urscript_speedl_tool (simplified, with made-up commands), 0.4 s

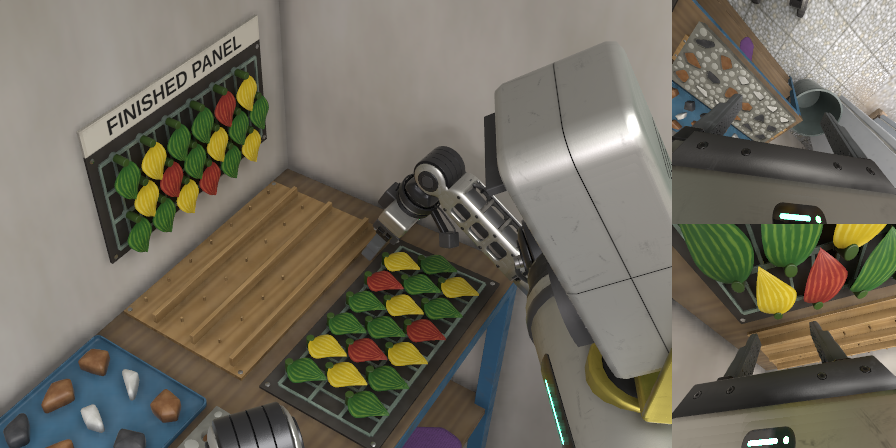R 73 982 1048, -37 90 24, -58 -2 -82, 69. L -62 743 345, 0 100 0, 4 0 -100, 110. Base. Camera 1042, 0 67 74, 100 1 0

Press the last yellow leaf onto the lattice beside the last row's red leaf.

right: speedl(in_tool([-0.040, 0.073, -0.172, 0.01, -0.44, -0.06]), a=5)
right: rq_move(0)
left: speedl(in_tool([0.000, 0.000, 0.000, 0.00, 0.00, 0.00]), a=5)
left: rq_move(0)
set_base([0.000, 0.000, 0.000])
